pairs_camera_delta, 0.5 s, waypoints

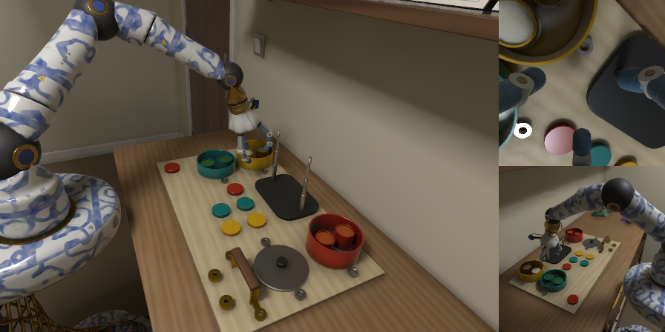R 13 -49 956, 27 76 60, 56 38 -74, 68, tips 0 -42 147, 36 21 146, -37 21 147. Base. Camera 589, 5 -84 -54

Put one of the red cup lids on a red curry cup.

position x=-35 y=+84 z=-44 rotation rx=-3.4 ry=+4.6 rz=+15.7 grip=+1 thumb thumb_x=+0 thumb_y=-1 thumb_z=+0 index index_x=+0 index_y=-1 index_z=+0 middle middle_x=-1 middle_y=+1 middle_z=+0 | base forward=+0 left=+0 turn_left=+0.0
